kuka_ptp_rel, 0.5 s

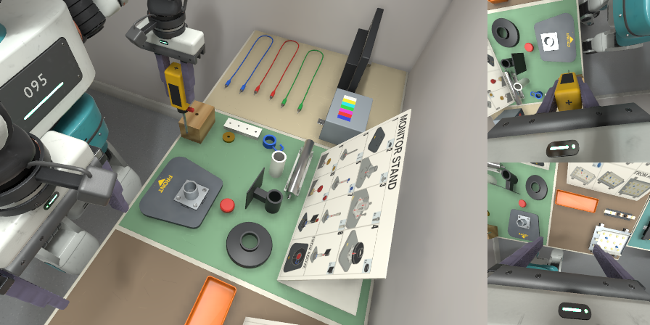R joints 131 45 -98 105 -56 103 -118, 380 -200 358, 0 0 -100, 0 -100 0, 128. L joints 120 58 -93 133 117 -96 -17, 298 209 256, 0 0 -100, -100 5 0, 42. Torso joints 362. Base. Camera 607 -271 770, -16 55 -82, 94 33 4

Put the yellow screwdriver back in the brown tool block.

R: PTP_REL {A1 -0.06, A2 0.10, A3 -0.03, A4 -0.03, A5 -0.06, A6 0.00, A7 -0.13}
L: PTP_REL {A1 -1.23, A2 20.35, A3 1.84, A4 3.33, A5 -3.02, A6 -8.36, A7 -15.29}
L: GRIP(31.7)
